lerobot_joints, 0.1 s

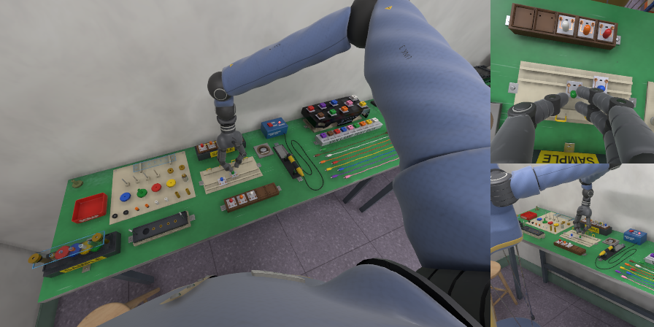R joints 100 15 -119 102 -66 20 64, 640 6 63, -27 -4 -96, -35 94 6, 11, tips 0 -18 176, 15 16 178, -15 16 178. Torso joints 722. Base. Head -5 52. Camera 133 -10 730, 61 -5 -79, -8 -100 0
{"j1.pos": 100.5, "j2.pos": 14.6, "j3.pos": -119.4, "j4.pos": 101.7, "j5.pos": -65.7, "j6.pos": 20.0, "j7.pos": 64.1, "grip.pos": 7, "thumb_x.pos": 0.0, "thumb_y.pos": -17.9, "thumb_z.pos": 176.1, "index_x.pos": 15.2, "index_y.pos": 15.9, "index_z.pos": 177.7, "middle_x.pos": -15.2, "middle_y.pos": 16.0, "middle_z.pos": 177.8, "t1.pos": 722.0, "forward.pos": 0.0, "left.pos": 0.0, "turn_left.pos": 0.0, "pan.pos": -4.8, "tilt.pos": 52.1}

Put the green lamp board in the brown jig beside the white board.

{"j1.pos": 99.4, "j2.pos": 14.4, "j3.pos": -119.0, "j4.pos": 99.5, "j5.pos": -66.1, "j6.pos": 21.2, "j7.pos": 66.4, "grip.pos": 10, "thumb_x.pos": 0.0, "thumb_y.pos": -19.2, "thumb_z.pos": 176.2, "index_x.pos": 15.2, "index_y.pos": 18.4, "index_z.pos": 177.9, "middle_x.pos": -15.2, "middle_y.pos": 17.9, "middle_z.pos": 178.1, "t1.pos": 722.1, "forward.pos": 0.0, "left.pos": 0.1, "turn_left.pos": 0.0, "pan.pos": -4.8, "tilt.pos": 52.1}
